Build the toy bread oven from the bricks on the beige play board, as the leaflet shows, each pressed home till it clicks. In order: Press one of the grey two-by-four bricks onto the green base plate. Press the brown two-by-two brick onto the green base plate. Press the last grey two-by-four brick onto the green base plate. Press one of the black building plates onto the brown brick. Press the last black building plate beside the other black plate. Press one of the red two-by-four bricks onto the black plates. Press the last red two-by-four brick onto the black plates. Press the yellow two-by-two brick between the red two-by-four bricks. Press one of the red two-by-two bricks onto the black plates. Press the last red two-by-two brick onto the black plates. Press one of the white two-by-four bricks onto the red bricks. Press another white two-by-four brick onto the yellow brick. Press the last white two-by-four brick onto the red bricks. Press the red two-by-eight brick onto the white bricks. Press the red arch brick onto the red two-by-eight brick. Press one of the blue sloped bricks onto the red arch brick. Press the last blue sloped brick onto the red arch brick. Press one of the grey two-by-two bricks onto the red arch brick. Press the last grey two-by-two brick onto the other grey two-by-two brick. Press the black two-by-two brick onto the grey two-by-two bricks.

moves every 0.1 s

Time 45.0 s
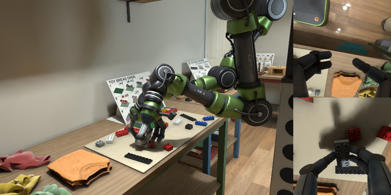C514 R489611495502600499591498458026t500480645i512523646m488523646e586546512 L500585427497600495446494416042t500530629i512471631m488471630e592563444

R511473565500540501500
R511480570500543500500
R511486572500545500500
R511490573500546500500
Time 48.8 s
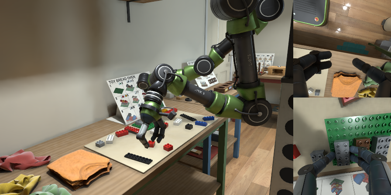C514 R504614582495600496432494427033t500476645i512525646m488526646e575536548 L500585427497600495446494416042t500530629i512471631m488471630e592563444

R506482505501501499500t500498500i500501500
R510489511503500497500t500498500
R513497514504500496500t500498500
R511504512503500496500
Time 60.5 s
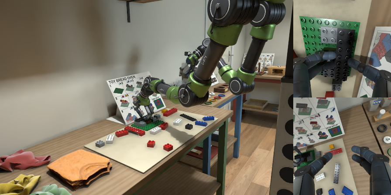C514 R561559624458584534576512563044t500469645i512530647m488530647e628566554 L491615574498600502426497567025t500521628i512479630m488479630e548558485

L497491502t500506500i500495500m500495500
L494489505499500499500t500504501
L490492509499500498500t500503501
L487497512498500498500
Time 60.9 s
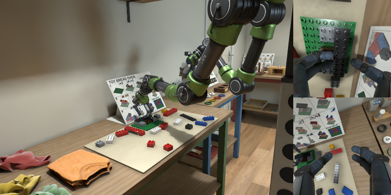C514 R561559624458584534576512563044t500469645i512530647m488530647e628566554 L490613576498600501426498568035t500526629i512474630m488474630e546556488

L489504510
L494509505499500499500
L498514501
L500516499
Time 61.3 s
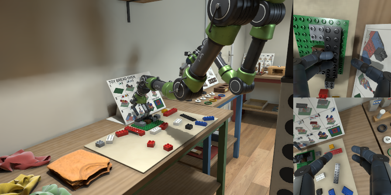C514 R561559624458584534576512563044t500469645i512530647m488530647e628566554 L487615579500600500426500568035t500527629i512475630m488475630e543553492

L501520498i500499501m500499501
L501524498i500499502m500499502
Li500499503m500499503
L501521497i500499505m500499505
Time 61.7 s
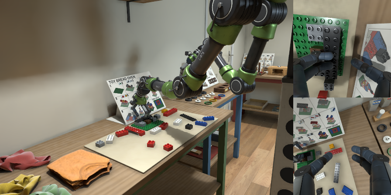C514 R561559624458584534576512563044t500469645i512530647m488530647e628566554 L487616579500600500426501568035t500527629i512474627m488474627e542551494

L501520497i500499506
Lm500499506
Li500499507m500498507
Li500499508m500498508
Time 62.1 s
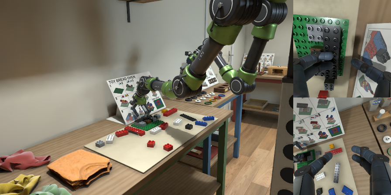C514 R561559624458584534576512563044t500469645i512530647m488530647e628566554 L487616579501600499427501568036t500527629i512474627m488474627e541551494

R500498501498503500500 L501513497t500503500i500495508m500495508
R503493503495507499500 L501502497i500494508m500494508
R509490505489514498500 L502494497i500493507m500493507
R517488507482523496500 L504488497m500493505
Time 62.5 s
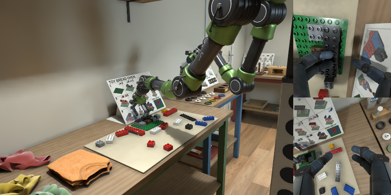C514 R562558625461586533581515557044t500469645i512530647m488530647e628566556 L487615580501600499426502568039t500530629i512473633m488473633e542551494

R525488507478530495500 L518486497501493502500i500493503m500493503
R530488507477535493500 L539485499501483502500i500495501m500495501
R531491506477537492500 L558487502500474502500i500501497m500501497
R530494508479539490500 L568491504500469502500i500503495m500504495
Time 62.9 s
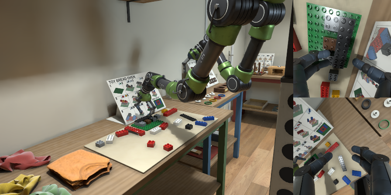C514 R571554627476595520596520519044t500469645i512530647m488530647e627564561 L497611579500600500417500556046t500530629i512467635m488467635e548555491

R528498509480539489500 L571495505500467502500i500504496
R527500509482540487500 L572498505500466502500
R524502508486536487500 L572499505499466502500i500501499
R520503505490529489500 L572500505499466502500
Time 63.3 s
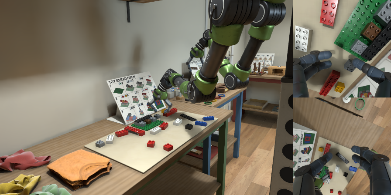C514 R581555630495600505596507472044t500469645i512530647m488530647e625561566 L520610580498600499402498521042t500530629i512471631m488471631e559556492

R514503502494519492500 L572500505499466502500
L573501505500467502500
R503500500499504498500 L573502504500467502500
L572503504500467502500
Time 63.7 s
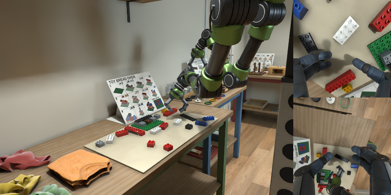C514 R585555630501600499590498457044t500469645i512530647m488530647e624561567 L544610581496600499402496483042t500530629i512471631m488471631e568553498

L564505503500470501500
L550507503500476501500
R500499498 L533506501499484500500
L518504500499492500500
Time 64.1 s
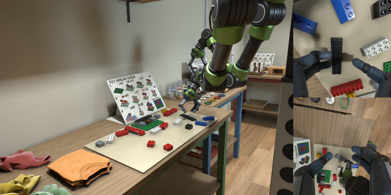C514 R585556631502600499590498456044t500469645i512530647m488530647e624561567 L562612582494600498411494455042t500530629i512471631m488471631e575548505

hold
hold
hold
hold
L502506499
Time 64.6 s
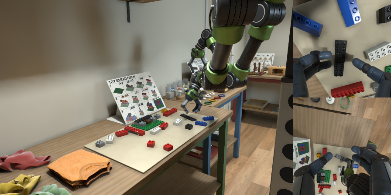C514 R585555630502600499590498456044t500469645i512530647m488530647e624561567 L564613582495600497412494453042t500530629i512471631m488471631e576547506

L504514499501499499500
L504521499
L503523498
L501520498
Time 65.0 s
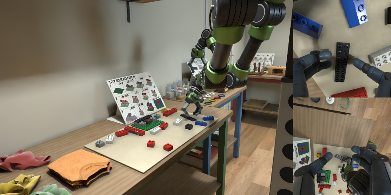C514 R585555630502600499590498456044t500469645i512530647m488530647e624561567 L565619582495600497413495452042t500530629i512471631m488471631e576546508

L501515499
L500508499
hold
hold
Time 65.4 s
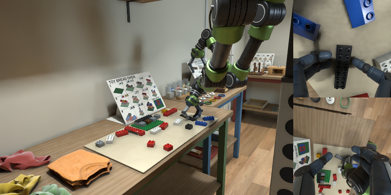C514 R585556631502600499590498456044t500469645i512530647m488530647e624561567 L566623582495600497412495452042t500530629i512471631m488471631e576544509

L500500498
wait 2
Lt500495500i500505500m500505500
hold
Lt500495500i500505500m500505500
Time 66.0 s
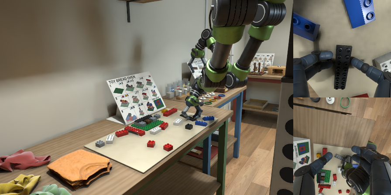C514 R585556630502600499590498456044t500469645i512530647m488530647e624561567 L565623582495600497413495452035t500527629i512474631m488474631e576545509

Lt500495500i500505500m500505500
Lt500495500i500505500m500505500
Lt500495500i500505500m500505500
Lt500495500i500505500m500505500
